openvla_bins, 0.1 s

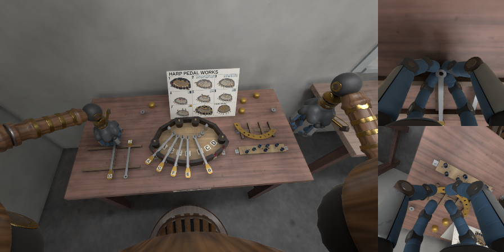R 536 8 832, 0 52 85, -97 -20 13, 28, tips 0 -24 179, 24 0 179, 0 24 179, -24 0 179. L -431 87 1014, 0 52 85, 64 -65 40, 14, tips 0 17 178, 17 0 177, 1 -17 178, -17 1 178. Base. Head -4 58. Camera 935, 0 -53 -85

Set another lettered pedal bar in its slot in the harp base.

128 128 128 128 128 128 38 128 128 128 128 128 128 128 128 128 128 128 128 127 128 127 126 128 128 0 128 128 128 128 128 128 128 128 128 128 128 128 128 128 128 128 128
